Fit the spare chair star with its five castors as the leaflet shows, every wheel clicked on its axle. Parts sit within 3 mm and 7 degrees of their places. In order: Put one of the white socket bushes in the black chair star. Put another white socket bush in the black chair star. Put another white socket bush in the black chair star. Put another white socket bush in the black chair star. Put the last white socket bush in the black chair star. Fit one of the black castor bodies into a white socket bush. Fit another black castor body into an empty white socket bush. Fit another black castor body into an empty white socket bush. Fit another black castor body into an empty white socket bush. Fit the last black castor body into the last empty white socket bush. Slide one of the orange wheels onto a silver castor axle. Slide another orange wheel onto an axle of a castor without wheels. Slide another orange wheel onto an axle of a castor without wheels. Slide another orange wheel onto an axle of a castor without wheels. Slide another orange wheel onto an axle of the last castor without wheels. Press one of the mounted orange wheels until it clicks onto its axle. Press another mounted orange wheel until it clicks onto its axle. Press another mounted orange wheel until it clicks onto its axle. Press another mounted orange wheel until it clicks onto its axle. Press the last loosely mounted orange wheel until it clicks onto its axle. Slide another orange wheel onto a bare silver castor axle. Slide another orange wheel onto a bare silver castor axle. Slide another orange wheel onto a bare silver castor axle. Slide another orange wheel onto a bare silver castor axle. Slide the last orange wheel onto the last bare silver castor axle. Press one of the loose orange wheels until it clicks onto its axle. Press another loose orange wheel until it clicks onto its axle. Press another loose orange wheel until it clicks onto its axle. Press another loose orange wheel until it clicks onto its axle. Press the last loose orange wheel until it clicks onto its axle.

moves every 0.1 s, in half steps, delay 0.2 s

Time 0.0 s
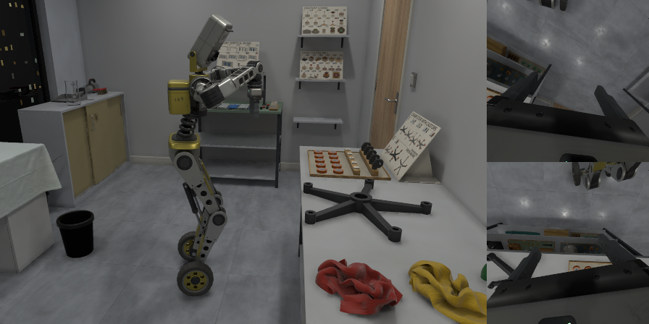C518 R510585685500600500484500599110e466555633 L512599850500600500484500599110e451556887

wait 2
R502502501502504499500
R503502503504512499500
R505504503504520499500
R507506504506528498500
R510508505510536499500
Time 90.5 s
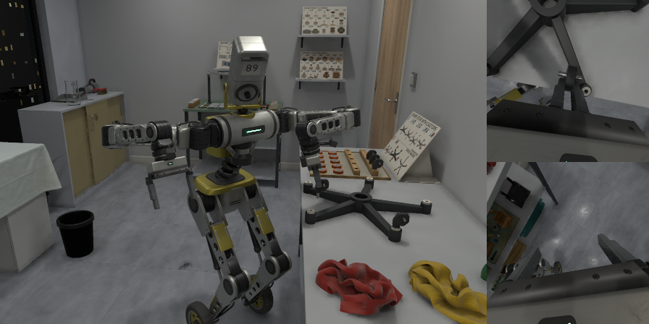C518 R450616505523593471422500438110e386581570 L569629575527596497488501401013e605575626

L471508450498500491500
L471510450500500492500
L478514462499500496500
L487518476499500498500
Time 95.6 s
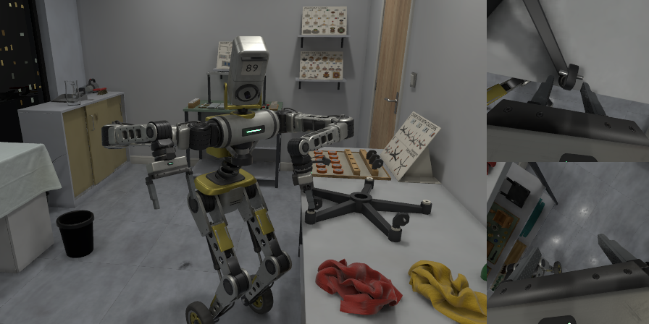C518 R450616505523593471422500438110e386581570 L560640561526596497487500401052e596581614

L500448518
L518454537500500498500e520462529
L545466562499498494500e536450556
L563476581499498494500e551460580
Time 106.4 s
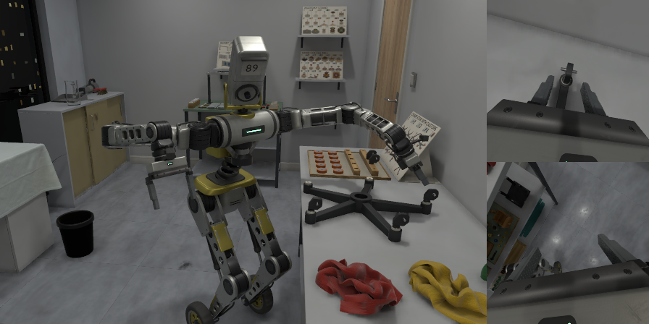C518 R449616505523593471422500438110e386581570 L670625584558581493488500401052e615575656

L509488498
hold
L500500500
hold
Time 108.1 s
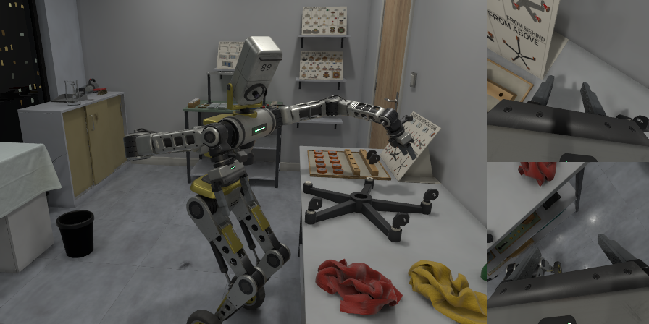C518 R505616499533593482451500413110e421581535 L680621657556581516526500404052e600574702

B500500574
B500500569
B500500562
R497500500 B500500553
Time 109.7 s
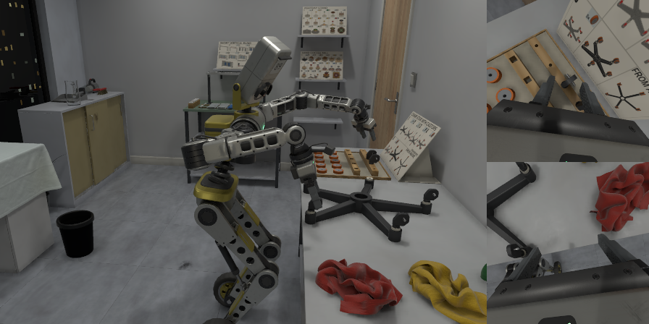C518 R556616514537593495487500401110e465581517 L661622724546582534558501418049e571574737

L494516457493550523500
L492516450493556526500
L491520449493558526500
L491522452493554526500
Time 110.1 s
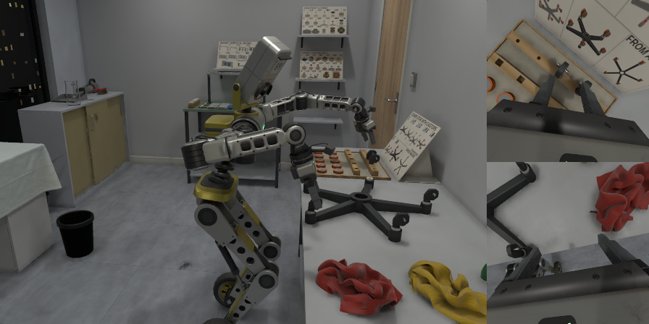C518 R556616514537593495487500401110e465581517 L660624717542589516530503405049e571576737

L494524461494544520500
L498526471495532515500
L499520484498518508500
L500514493500508504500
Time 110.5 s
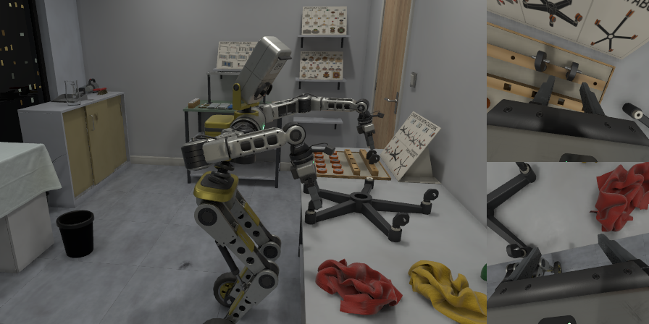C518 R556616514537593495487500401110e465581517 L658629707529596499494501400049e574578733

hold
L500504500
hold
hold
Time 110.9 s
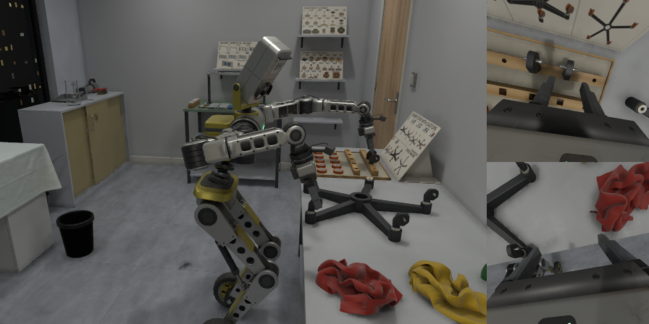C518 R556616514537593495487500401110e465581517 L658632705526597497488500401049e576580730

hold
L503506501
L503514501
L504526500
L507536500
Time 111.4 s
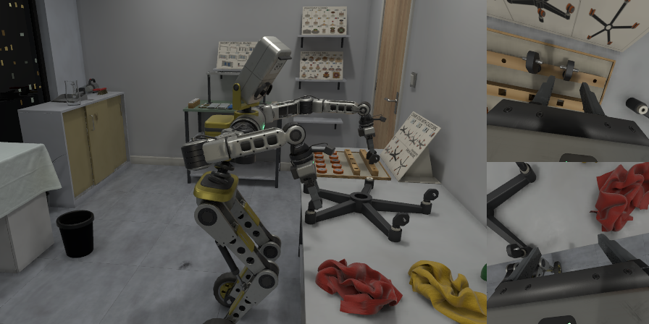C518 R556616514537593495487500401110e465581517 L659633706526597497488500401049e576580730

L509542499
L507540500
L506528501
L503516501500502500460
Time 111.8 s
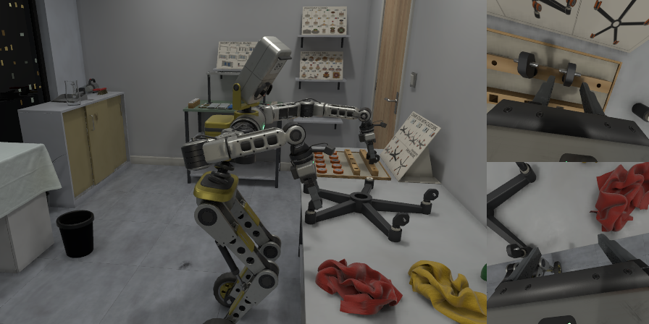C518 R556616514537593495487500401110e465581517 L660641706526597497488500401049e577583729

L502508499500500500460
L502504499500500500460
L500502500500500500486
L500502500
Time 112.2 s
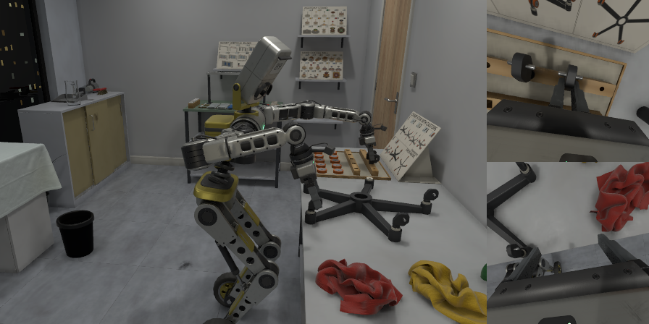C518 R556616514537593495487500401110e465581517 L661644706526597497488500401013e578585727

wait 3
L500492500
L500480500
L500456500
L496442498
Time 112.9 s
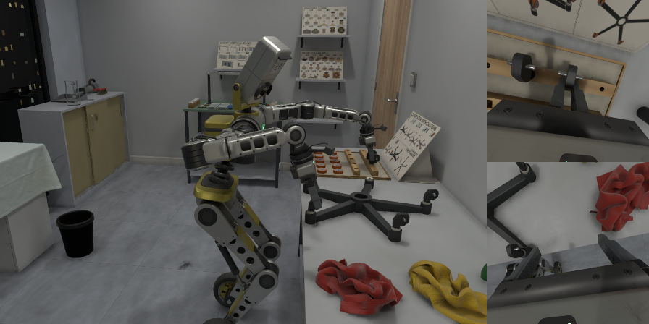C518 R556616514537593495487500401110e465581517 L661643706525597497488500401013e578585727

L481442486
L460456471
L429474452
L407488436e465478549
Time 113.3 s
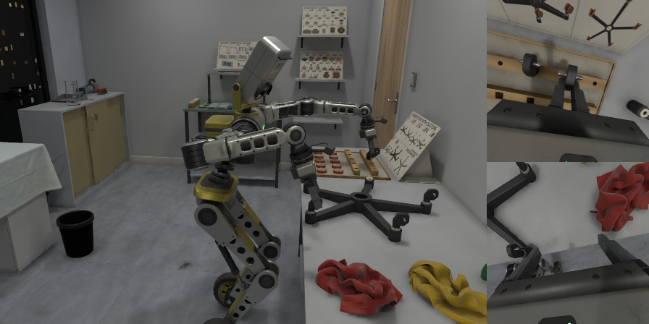C518 R556616514537593495487500401110e465581517 L658632703526597497488500401013e575579731

L395496427
L390500423498500501500
L390500423
L391500425
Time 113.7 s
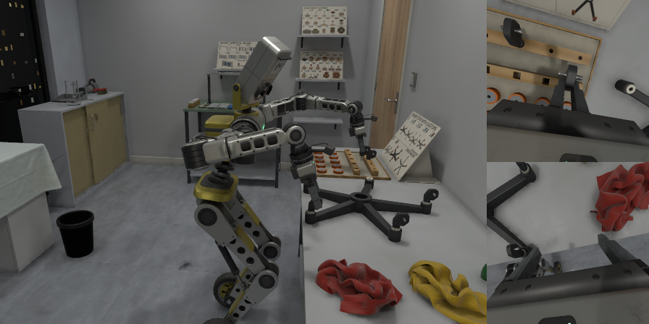C518 R556616514537593495487500401110e465582517 L641630692526596497488501401013e570576738

L392500424500500500500
L390500423
L390500423e516480473
L391498422e524476459
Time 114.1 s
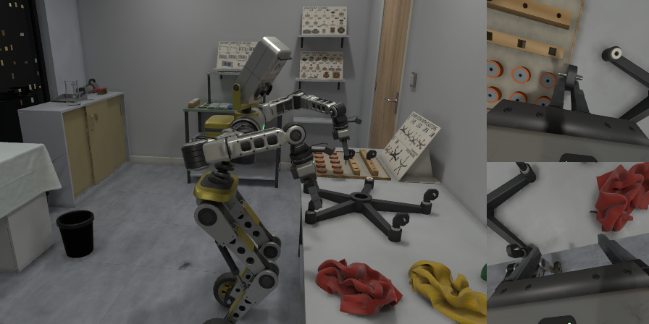C518 R556616514537593495487500401110e465582517 L618630676527596497488500401013e568575740

L391498422e531480447
L391500422e535480435
L401502426e534478424
L413504434e530480417
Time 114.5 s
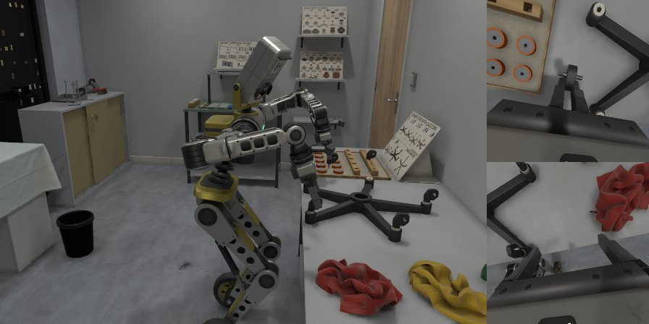C518 R556616514537593495487500401110e465581517 L591629657527596497488500401013e575569729

L438504451
L464502469
L483502485
hold
